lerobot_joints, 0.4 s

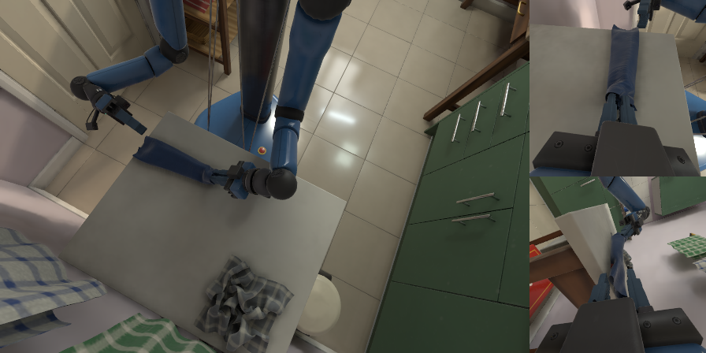R joints 29 0 97 90 -111 -166, 422 -168 806, 15 99 -3, 14 1 99, 31. L joints 16 6 116 61 -113 -78, 456 137 828, 12 -80 -59, -99 -3 -17, 9. Torso joints 515. Base. Camera 606 305 1521, -30 -6 -95, -44 89 8
{"right_j1.pos": 29.3, "right_j2.pos": -0.5, "right_j3.pos": 96.7, "right_j4.pos": 90.3, "right_j5.pos": -110.7, "right_j6.pos": -166.1, "right_grip.pos": 33, "left_j1.pos": 16.0, "left_j2.pos": 5.7, "left_j3.pos": 116.3, "left_j4.pos": 61.0, "left_j5.pos": -113.4, "left_j6.pos": -78.2, "left_grip.pos": 10, "t1.pos": 515.0, "forward.pos": 0.0, "left.pos": 0.0, "turn_left.pos": 0.0}

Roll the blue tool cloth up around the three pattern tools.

{"right_j1.pos": 28.6, "right_j2.pos": 0.9, "right_j3.pos": 95.4, "right_j4.pos": 89.4, "right_j5.pos": -111.0, "right_j6.pos": -154.9, "right_grip.pos": 49, "left_j1.pos": 16.0, "left_j2.pos": 5.7, "left_j3.pos": 116.3, "left_j4.pos": 61.0, "left_j5.pos": -113.4, "left_j6.pos": -78.2, "left_grip.pos": 5, "t1.pos": 515.0, "forward.pos": 0.0, "left.pos": -0.2, "turn_left.pos": 0.0}
